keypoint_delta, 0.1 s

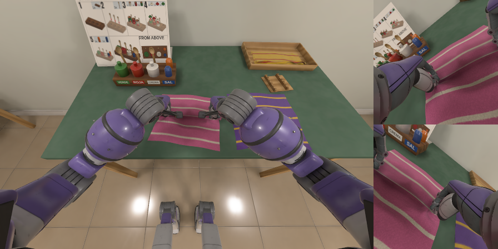R 110 440 294, 0 100 0, 2 0 100, 0, tips 14 45 120, 22 47 124, 4 50 123, -12 48 122. L -83 440 298, 1 100 1, -2 1 -100, 0, tips 17 -55 118, 21 -61 124, 4 -51 123, -12 -57 122. Base. Head 0 60. Camera 453, 0 87 50, 100 0 0

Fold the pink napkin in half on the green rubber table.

R500500501t501491505i499505502m500502502r500499500 L500500501t501491496i499512496m500502499r500502500 B500500500
